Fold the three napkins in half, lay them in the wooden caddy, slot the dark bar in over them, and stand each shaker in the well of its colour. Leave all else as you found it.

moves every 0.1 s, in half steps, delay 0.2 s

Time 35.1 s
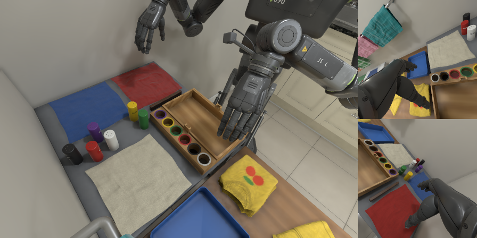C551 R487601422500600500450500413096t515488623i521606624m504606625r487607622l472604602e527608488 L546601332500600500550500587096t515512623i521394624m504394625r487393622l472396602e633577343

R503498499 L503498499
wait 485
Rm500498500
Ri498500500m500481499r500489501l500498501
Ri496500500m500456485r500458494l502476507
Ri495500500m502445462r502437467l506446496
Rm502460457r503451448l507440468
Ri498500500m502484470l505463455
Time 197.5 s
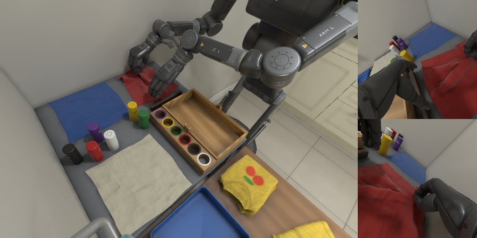C551 R464646437479596483427473438000t518553619i522560626m504554624r487553622l472554609e556613505 L495638402491599511576500565096t515513623i521394624m504394625r488393622l472396602e583581366

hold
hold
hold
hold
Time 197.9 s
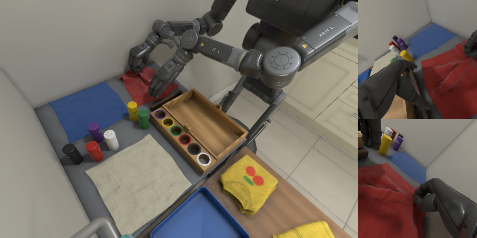C551 R464646437479596483427473438000t518553619i522560626m504554624r487553622l472554609e556613505 L495638402491599511576500565096t515513623i521394624m504394625r488393622l472396602e583581366

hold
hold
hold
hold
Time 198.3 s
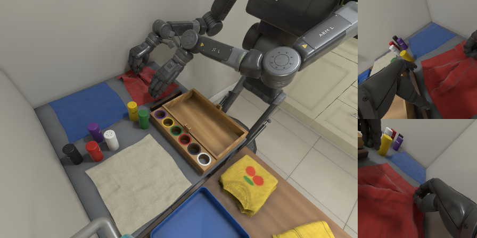C551 R464646437479596483427473438000t518553619i522560626m504554624r487553622l472554609e556613505 L495638402491599511576500565096t515513623i521394624m504394625r488393622l472396602e583581366

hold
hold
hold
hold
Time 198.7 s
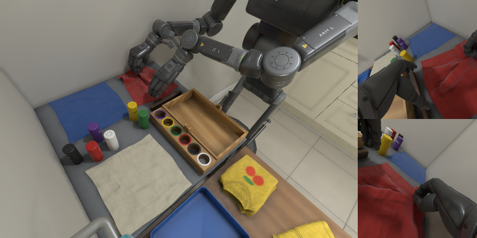C551 R464646437479596483427473438000t518553619i522560626m504554624r487553622l472554609e556613505 L495638402491599511576500565096t515513623i521394624m504394625r488393622l472396602e583581366

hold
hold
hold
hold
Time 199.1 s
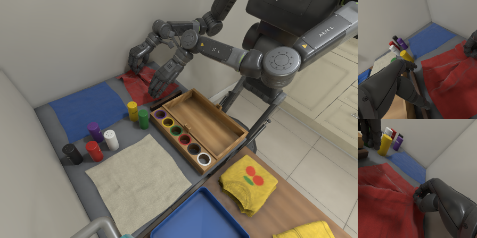C551 R464646437479596483427473438000t518553619i522560626m504554624r487553622l472554609e556613505 L495638402491599511576500565096t515513623i521394624m504394625r488393622l472396602e583581366

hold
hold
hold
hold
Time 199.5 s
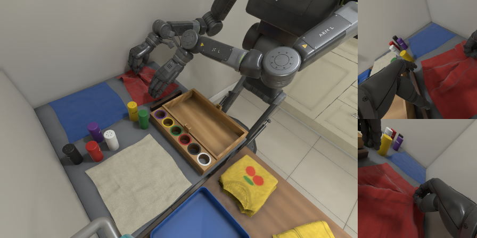C551 R464646437479596483427473438000t518553619i522560626m504554624r487553622l472554609e556613505 L495638402491599511576500565096t515513623i521394624m504394625r488393622l472396602e583581366

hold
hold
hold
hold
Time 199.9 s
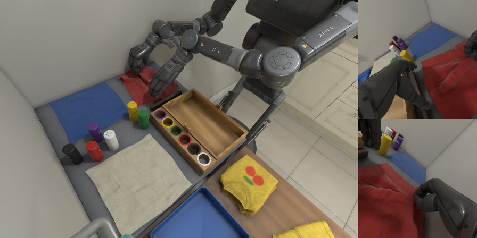C551 R464646437479596483427473438000t518553619i522560626m504554624r487553622l472554609e556613505 L495638402491599511576500565096t515513623i521394624m504394625r488393622l472396602e583581366

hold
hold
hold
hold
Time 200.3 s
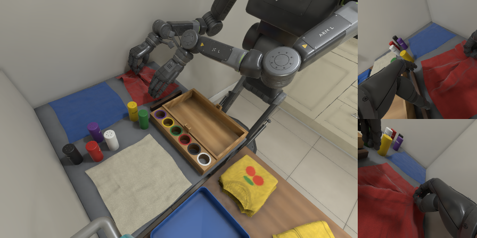C551 R464646437479596483427473438000t518553619i522560626m504554624r487553622l472554609e556613505 L495638402491599511576500565096t515513623i521394624m504394625r488393622l472396602e583581366

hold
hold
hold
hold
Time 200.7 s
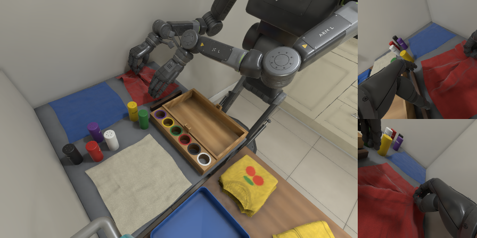C551 R464646437479596483427473438000t518553619i522560626m504554624r487553622l472554609e556613505 L495638402491599511576500565096t515513623i521394624m504394625r488393622l472396602e583581366

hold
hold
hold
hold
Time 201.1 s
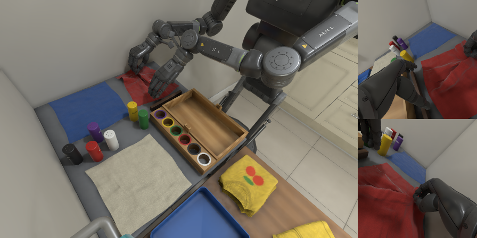C551 R464646437479596483427473438000t518553619i522560626m504554624r487553622l472554609e556613505 L495638402491599511576500565096t515513623i521394624m504394625r488393622l472396602e583581366

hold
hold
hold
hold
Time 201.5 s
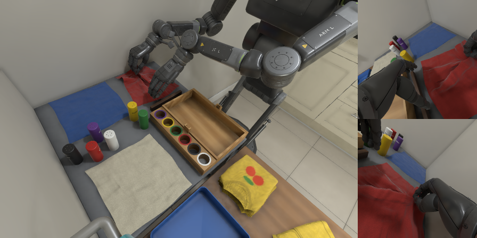C551 R464646437479596483427473438000t518553619i522560626m504554624r487553622l472554609e556613505 L495638402491599511576500565096t515513623i521394624m504394625r488393622l472396602e583581366

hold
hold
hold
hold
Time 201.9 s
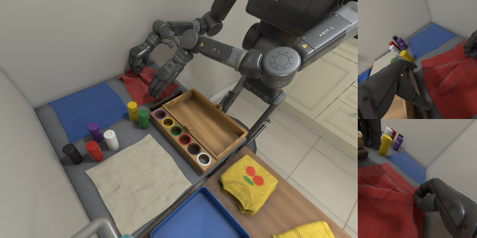C551 R464646437479596483427473438000t518553619i522560626m504554624r487553622l472554609e556613505 L495638402491599511576500565096t515513623i521394624m504394625r488393622l472396602e583581366

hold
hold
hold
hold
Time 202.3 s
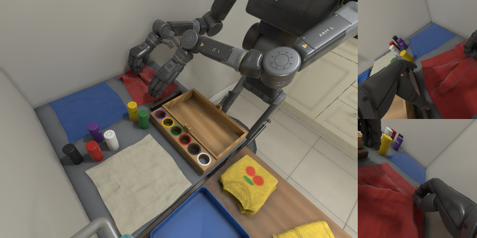C551 R464646437479596483427473438000t518553619i522560626m504554624r487553622l472554609e556613505 L495638402491599511576500565096t515513623i521394624m504394625r488393622l472396602e583581366

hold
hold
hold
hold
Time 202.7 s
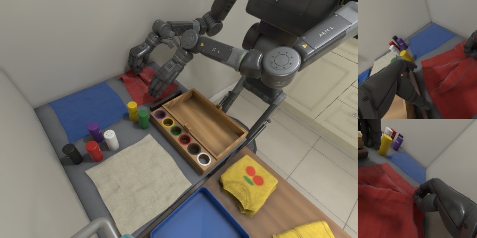C551 R464646437479596483427473438000t518553619i522560626m504554624r487553622l472554609e556613505 L495638402491599511576500565096t515513623i521394624m504394625r488393622l472396602e583581366

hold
R503498495500498500500 L503498495 B500500498
R503498488 L506498490500498500500 B500500495
R501496479500496500500 L508498484500496500500 B500500491
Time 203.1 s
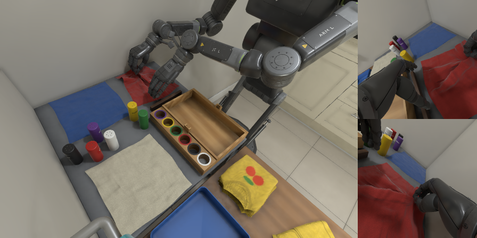C551 R464646437479596483427473438000t518553619i522560626m504554624r487553622l472554609e556613505 L495638402491599511576500565096t515513623i521394624m504394625r488393622l472396602e583581366

R502496471500494500500 L510498478500494500500 B500500488
R504498464500492500500 L511498471500492500500 B500500484
R504498460500492500500 L513498468500492500500 B500500482
R503496454499492502500 L514498466500492500500 B500500480
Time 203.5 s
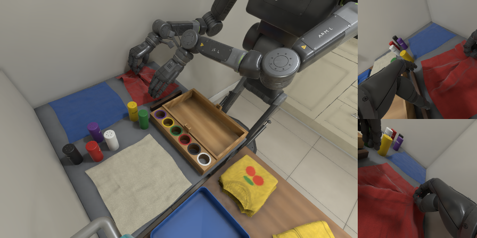C551 R464646437479596483427473437000t518553619i522560626m504554624r487553622l472554609e555613504 L495638402491599511576500565096t515513623i521394624m504394625r488393622l472396602e582581365

R504496453499490502500 L515498462500490500500 B500500479
R504498453500490500500 L515498462500490500500e511496476 B500500479
R503498454500492500500 L516498463500492500500 B500500480
R503498454500492500500 L515498465500492500500 B500500480
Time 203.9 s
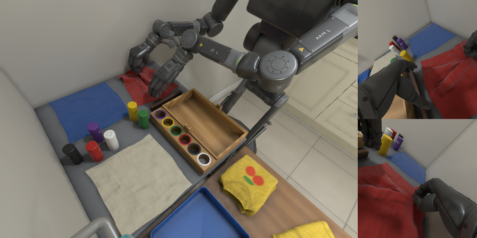C551 R464646437479596482427472437000t518553619i522560626m504554624r487553622l472554609e556614504 L495638402491599511576500565096t515513623i521394624m504394625r488393622l472396602e580582362

R504496460500492500500e490502475 L513498468500492500500 B500500482
R504496464500492500500 L510498473500492500500 B500500485
R504498472500494500500 L510498478 B500500488
R501498479 L508498484500496500500 B500500491
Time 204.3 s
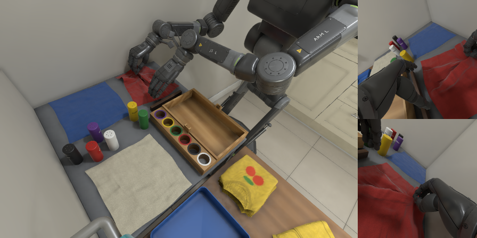C551 R464646437479596483427473437000t518553619i522560626m504554624r487553622l472554609e557614502 L495638402491599511576500565096t515513623i521394624m504394625r488393622l472396602e578581359

R503496488 L506498490 B500500495
hold
hold
hold
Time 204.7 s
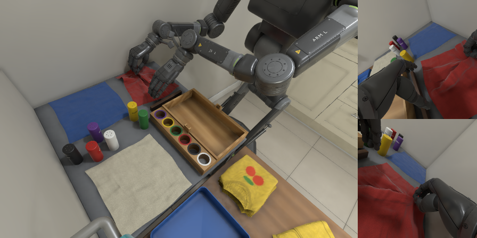C551 R464646437479596483427473438000t518553619i522560626m504554624r487553622l472554609e557614501 L495638402491599511576500565096t515513623i521394624m504394625r488393622l472396602e577582358

hold
hold
hold
hold
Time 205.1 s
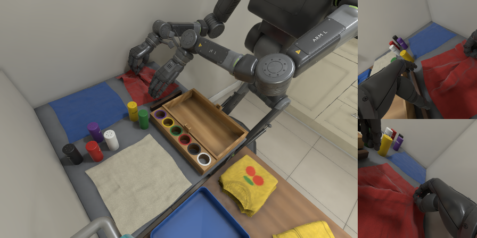C551 R464646437479596483427473438000t518553619i522560626m504554624r487553622l472554609e558614501 L495638402491599511576500565096t515513623i521394624m504394625r488393622l472396602e577582358

hold
hold
hold
hold
